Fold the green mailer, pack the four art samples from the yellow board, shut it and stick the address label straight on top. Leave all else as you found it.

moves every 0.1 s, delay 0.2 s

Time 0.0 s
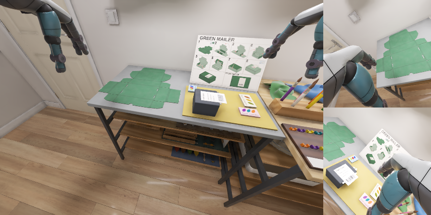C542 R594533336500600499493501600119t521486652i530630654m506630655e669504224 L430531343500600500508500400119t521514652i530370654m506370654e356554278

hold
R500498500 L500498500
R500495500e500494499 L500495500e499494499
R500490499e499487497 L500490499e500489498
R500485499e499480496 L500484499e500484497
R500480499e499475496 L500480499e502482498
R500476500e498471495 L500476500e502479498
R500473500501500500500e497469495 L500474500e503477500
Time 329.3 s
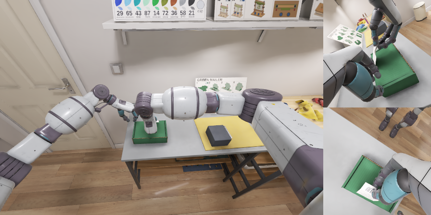C542 R484642368496566575503575434000t521548653i530565655m506564653e591574332 L451645380508600501401508490020t522462653i530421654m506421655e370603282

R500512495 L541503502500503503500t499500500i500500501e522500520
R501512495 L540506502500502502500t500501500i500499500e523503518
R501511495 L539508502500501501500t500498500i500501500m500501500
R501512494 L538512501t500500501i500502500
R500511495 L535512502500500500500t500499500i500501500
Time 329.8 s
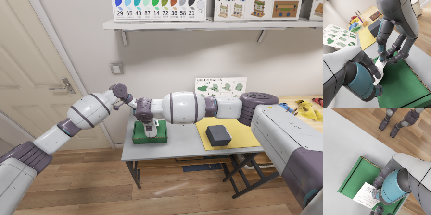C542 R484649366496566575503575434000t521548653i530565655m506564653e590578331 L473647381501600500400501495018t521461653i530422655m506423655e383605294

R500506498 L523507501t500497499i500503499m500502499
R500503499 Lt500499500i500501500m499500500
hold
Lt500502501
hold
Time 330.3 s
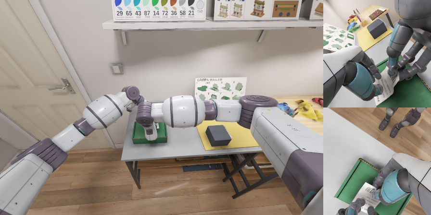C542 R484653364496566575503575434000t521548653i530565655m506564653e590579330 L485651382500600500400500495014t522459653i530425654m506425654e389607297

Lm501500500
hold
R500500501
hold
L500500500
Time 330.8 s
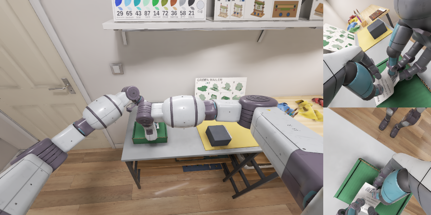C542 R484653364496566575503575434000t521548653i530565655m506564653e590579330 L485651381500600500400500495015t522460653i530424655m506424654e390607297

hold
hold
R501500497
R501499494
R501499492500500499500
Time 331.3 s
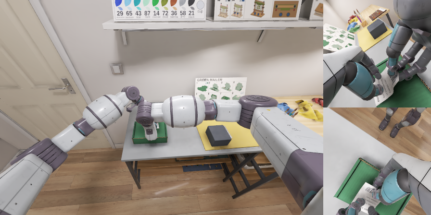C542 R484653364496566575503575434000t521548653i530565655m506564653e591579330 L485651382500600500400500495015t522460653i530424655m506424654e390607297

R500499493
R500500495
hold
hold
hold
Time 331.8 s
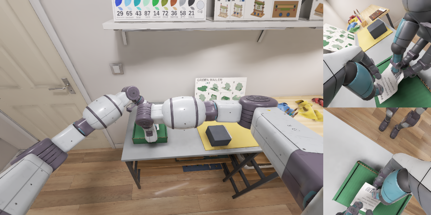C542 R485653361497566575503575434000t521548653i530565655m506564653e591580330 L485651382500600500400500495015t522460653i530424655m506424654e390607297

R499501500500501500500 L500502500
R498501500 L500504500
R498501499500502500500 L500506500
R498501500 L500506500
R499501500 L500507500
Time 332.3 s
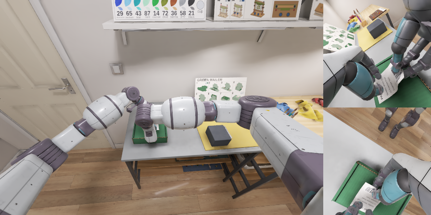C542 R484653361498566575502575434000t521548653i530565655m506564653e590580330 L485652382500600500400500495015t522460653i530424655m506424654e390608297

L500509499
L500510500
L500509500
L500505500
L500503500
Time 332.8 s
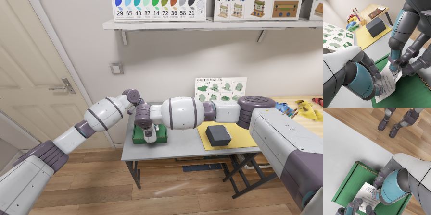C542 R484653361498566575502575434000t521548653i530565655m506564653e590580330 L485657382500600500400500495015t522460653i530424655m506424654e391609296

hold
hold
L500503500
L500506500t499500500
L499508500
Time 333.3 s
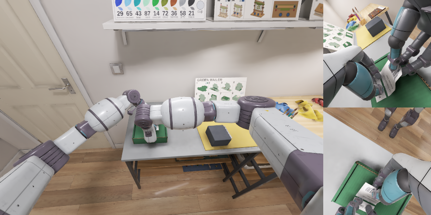C542 R484653361498566575502575434000t521548653i530564655m506564654e590580330 L485657382500600500400500495015t522460653i530424655m506424654e391609296

L499509500
hold
Rt500506498m500496498 L500510500
Rt500507497i499495498m500496497
Rt500506498i500496499
